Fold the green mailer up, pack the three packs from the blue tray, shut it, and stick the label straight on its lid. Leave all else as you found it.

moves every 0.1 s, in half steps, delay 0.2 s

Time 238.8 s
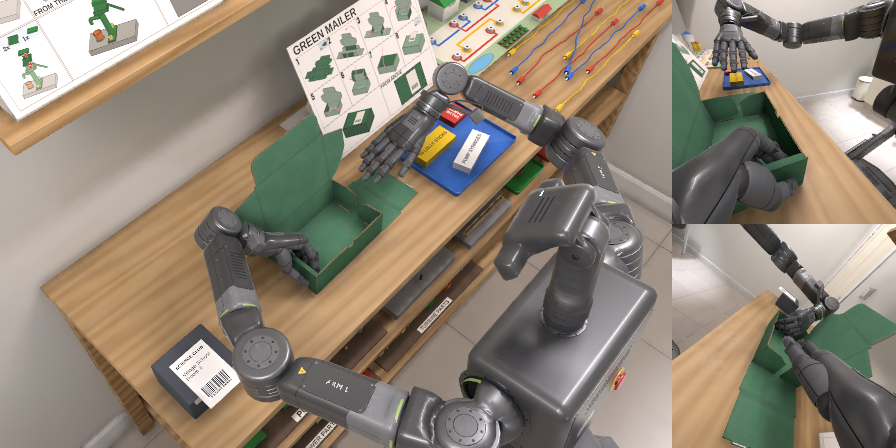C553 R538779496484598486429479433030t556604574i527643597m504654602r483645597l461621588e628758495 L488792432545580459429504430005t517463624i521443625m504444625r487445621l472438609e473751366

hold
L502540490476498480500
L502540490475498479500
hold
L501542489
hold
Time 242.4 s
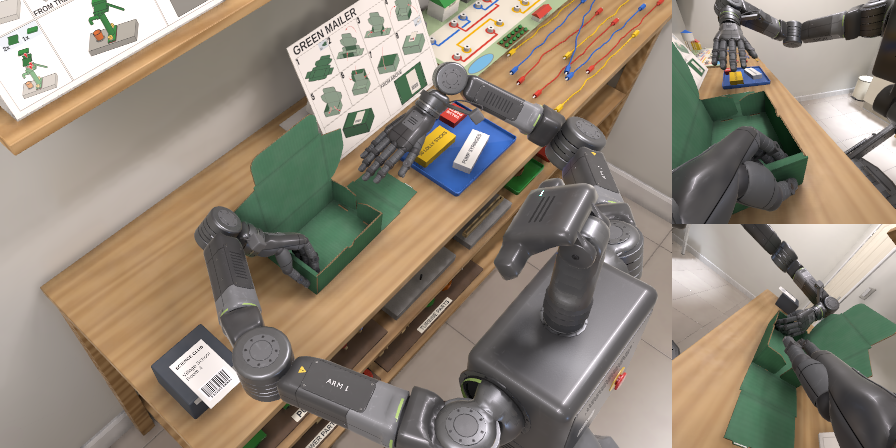C553 R537779496484598486429479433030t556604574i527643597m504654602r483645597l461620589e628758495 L488792432545579459429503429005t518463624i521443625m504444625r488445621l472439609e473750366

hold
hold
L501520492489492493500t499486495i499507498
L502508493498488501500t500485495r500501499
L502506493497490500500t500495498i500502499m500501499r500501500
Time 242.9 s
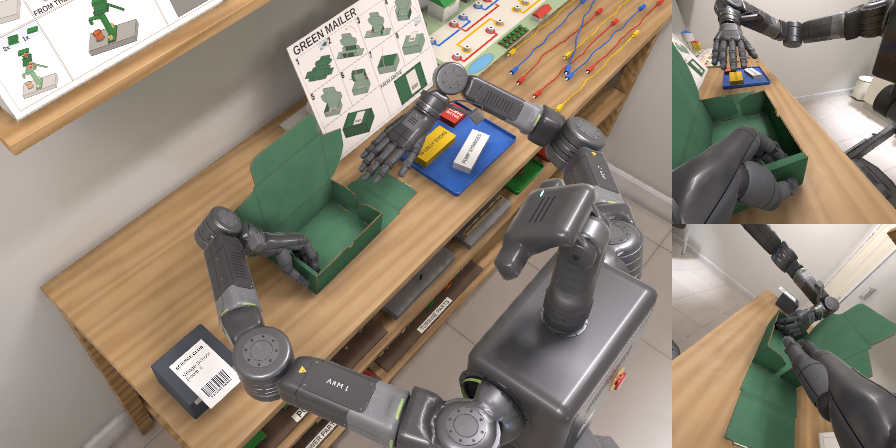C553 R538779496484598486429479433030t556604574i527643597m504654602r483645597l461620588e628758495 L488792432545580459429503429005t518463624i521443625m504444625r488445621l473439609e472750365

L503504495496494495500t499501500i500499500m500499500r500499500l500499500
Lt499502500i500498500m500499500l500498500
Lt499502500i500498500m500498500r500498500l500497500
Lt500502500i500497500m500497500r500497500l500497500
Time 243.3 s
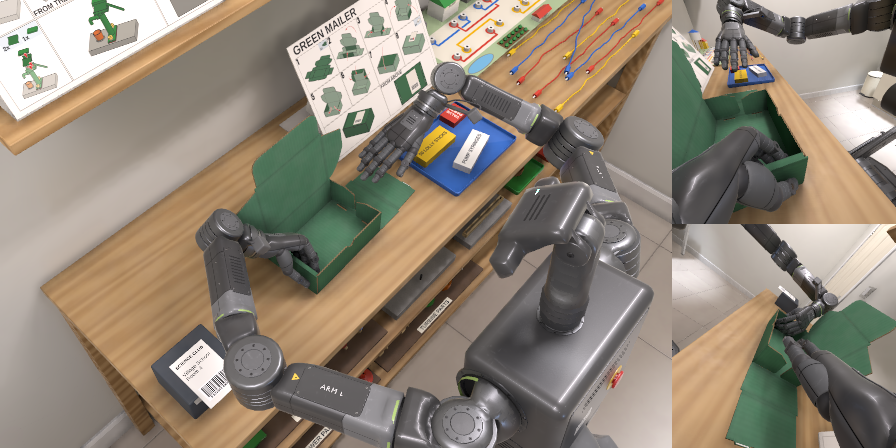C553 R537779497485598486428479433030t556604574i527643597m504654602r483645597l461621588e628758495 L488792432544581462432502426007t518465624i521442625m504443625r488444621l472439609e471750361

Lt500505500i500494500m500493500r500492500l500494500
Lt499508500i500492500m500491500r500491500l501493500
Lt498507500r500492500l501495500
Lt498504500r500495500
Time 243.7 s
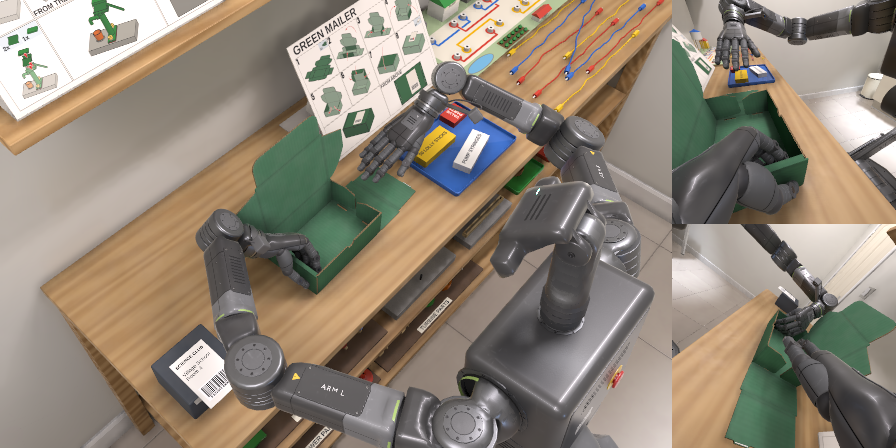C553 R537779496485598486428479433030t556604574i527643597m504654602r483645597l460621588e628757495 L488792432545581462433502426020t517470624i521436625m504436625r488436621l472432609e471750361

hold
hold
L501504494499498498500
L501492494507498502500
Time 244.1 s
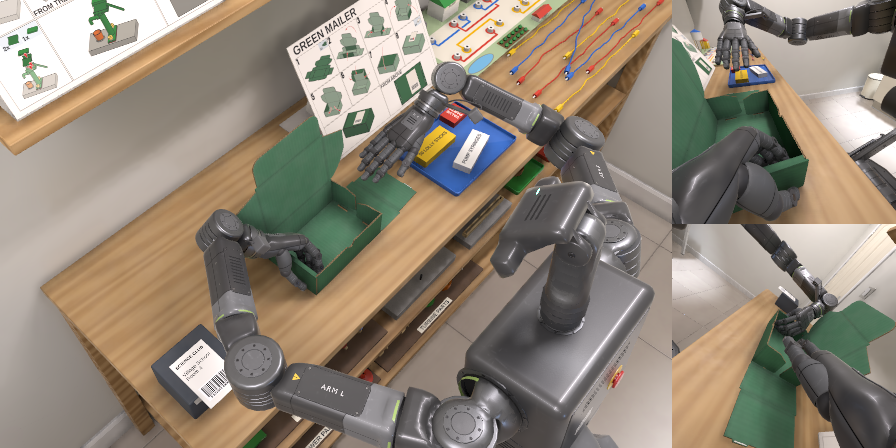C553 R537779496485598486428479433030t556604574i527643597m504654602r483645597l460621588e628757495 L489792432545581462433502426027t515474624i521432625m504432625r488432621l472430609e471750361

L497480497515496509500t500502500i500498500m500498500r500498500l500498500e487484472
L497480505521494519500e486476470
L494490512521494529500t500503500i500497500m500497500r500497500l500497500e490472475
L494500515521496535500
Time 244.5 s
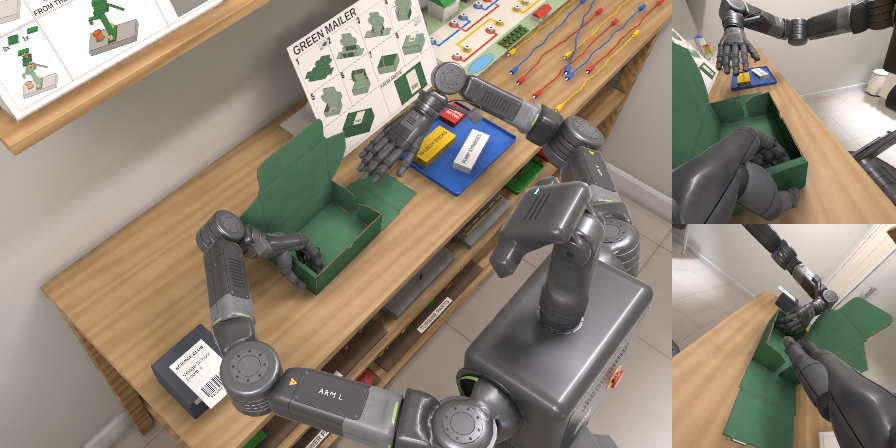C553 R537779496485598486428479433030t556604574i527643597m504654602r483645597l460621588e628758495 L488790433540586469434504425030t515476624i521431625m504431625r488430621l472429609e469747356

L493504516520498538500t500503500i500497500m500497500r500498500l500497500
L493504516520498538500t500503500i500497500m500497500r500498500l500497500
Rl500499500 L493502516520498538500r500498500
L494504515520496538500t500503500i500497500m500497500r500497500l500497500
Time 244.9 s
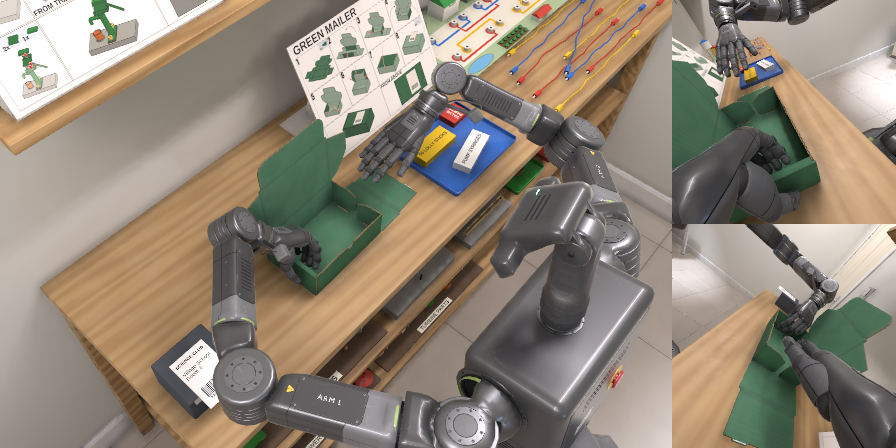C553 R537779496485598486428479433030t556604574i527643597m504654602r483645597l460621588e628758495 L486791437518597482435498424036t515479624i521428625m504428625r488427622l472425609e468743352

Rl500502497 L496508514519496533500
L496522508513498523500e498494491
L497536503
Rl499503496 L500538500
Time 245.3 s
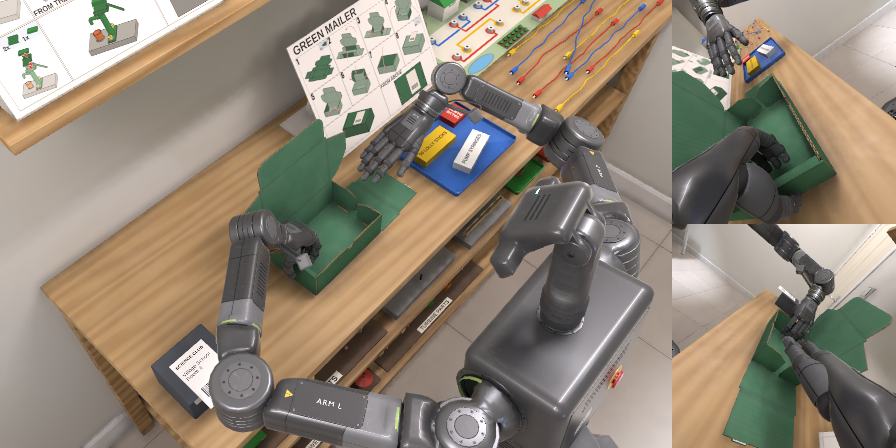C553 R537779496485598486428479433030t556604574i527643597m504654602r483645597l461620589e628758495 L484794440496600495438493422042t515481624i521425625m504425625r487425622l472422609e467741349

Rl499503496 L502530499
hold
L498524494
Lt500498500i500497502
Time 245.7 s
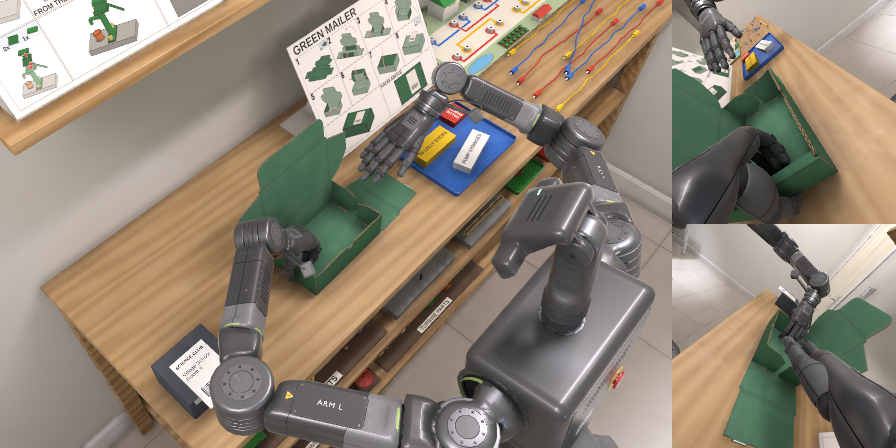C553 R537779496484598486428479433030t556604574i527643597m504654602r483645597l461620588e628757495 L484796441496600497438495422041t515483624i521427624m504427624r487425622l472422609e467742349

Li499496502m500497502
Lt500497500m500496502
Rt503499501i499499502m500499501 Li499495502
Rt519481511i496491510m499479516r500491509l500499500 Li499494502
Rt521453530i492479519m499427521r502451523l502480512 Lt500497500
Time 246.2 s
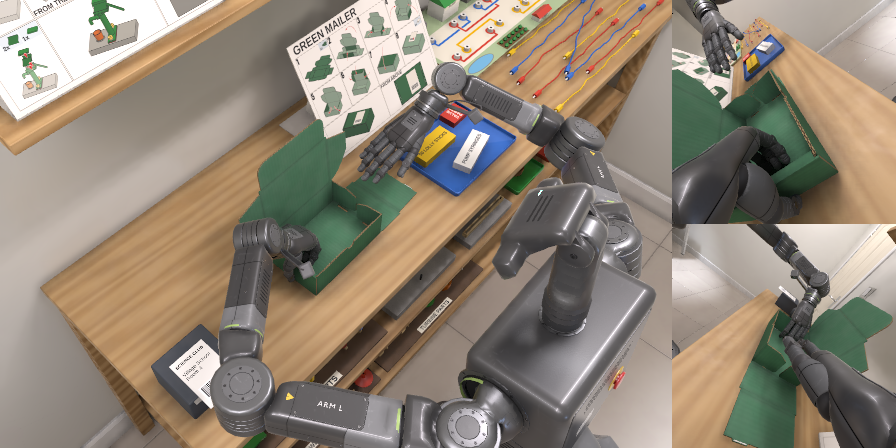C553 R537779496485598486428479433030t556603575i527643597m504653602r483645597l461621588e628758495 L484796441497600497438496422041t515483625i521427625m504426625r487425622l472422609e467742348

Rt499425544i490470522m501399487r506409504l511440511 Li499493501m501496501
Rt456411539i493472516m503419456r507411464l517424481 Li499493501
Rt445429521i496482509m502464454r504448451l513445460 Lt500497499
Rt459460504l510479465 Lt500497499i499492501m500496501
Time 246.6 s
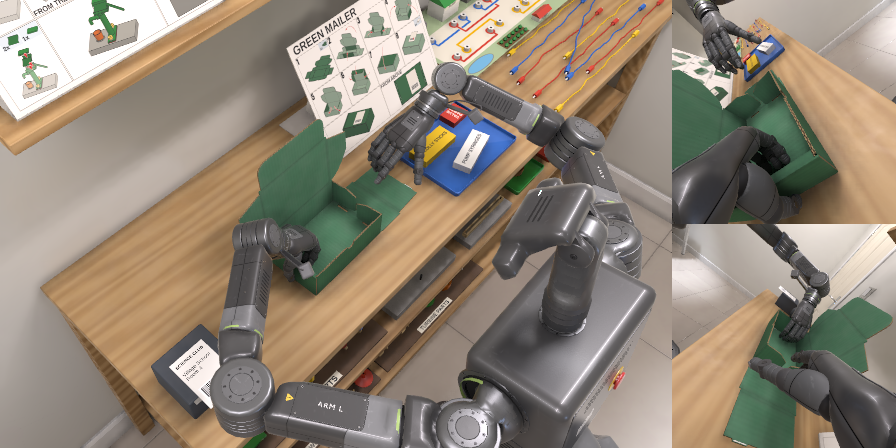C553 R537779496485598486428479433037t562530620i516613620m505551598r488554603l468559599e628758495 L484796441497600497438496422041t515482625i521427625m504425625r487425622l472422609e467743348

Rt482481497m500499493l505498486
Rt490493498r500500494l502500494 Lt500497500i499492501
R498516507502500496500t493506500i500495502r500500495l501501495 Li499492501
R495550522507498492500t496511501i500489502 Li499491501
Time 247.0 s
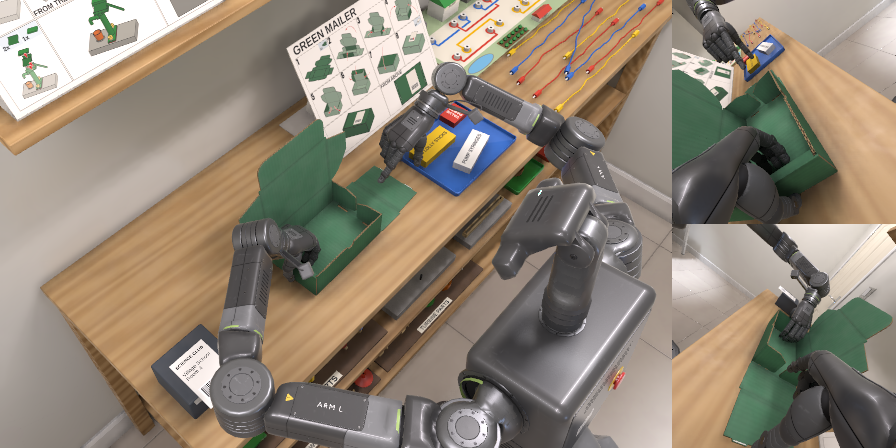C553 R537779496485598486428479433071t519489623i515606624m506543575r490540570l479539563e628758495 L484796441497600497438496422041t515482624i521427625m504425625r487425622l472422609e467743348

R493580529510494487500t498511500i500489501
R491594528511494486500t500509499i500488498
R494576518510494490500t500509493i500489491
R496544508t501513485i501487484 Li499490501
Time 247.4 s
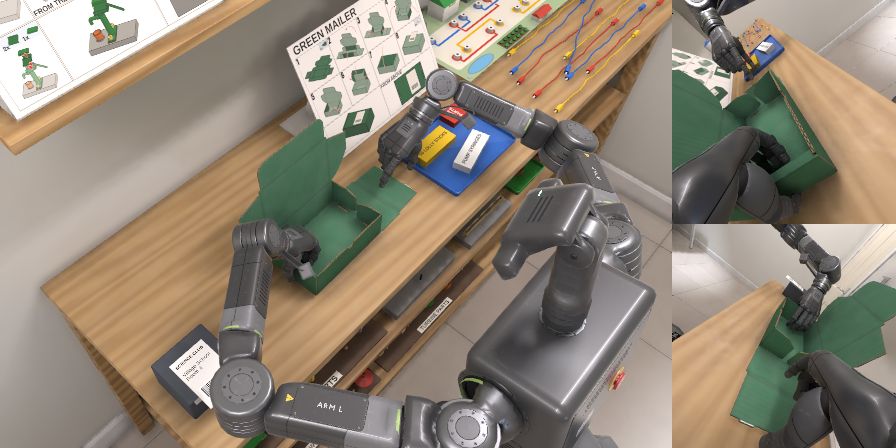C553 R536794501493599492429489430048t515503624i515590624m506543575r490540566l479539559e624761495 L484796441497600497438496422041t515481624i521426625m504424625r487425622l472422609e467743348

Rt501510484i501490485
R499500498502500499500t499504491i500497492
R500496500t499501497i499501500 Lm500498501
Rt500505499i500497500m500500498r500501499l500500499 Lt501497499
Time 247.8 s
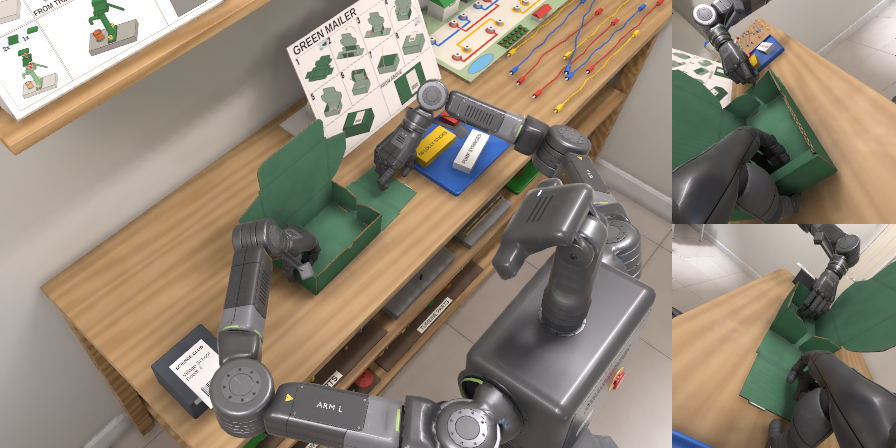C553 R536798502494600494430491429031t516515609i516578608m506543575r490540566l479539559e622762494 L484796441497600497438496422041t515481624i521426625m504424625r487425622l472422609e467743348

Rt501502498i501498498m501500500r500501500l501500500 Li499489501
Rt500503500i500497499m500500499 Li499489502
Rt501509498i501492497m500500497r500500497l500500498 Lt501498500
Rt500500499i500501500m500500501r500499500l500500501 Lm499498501
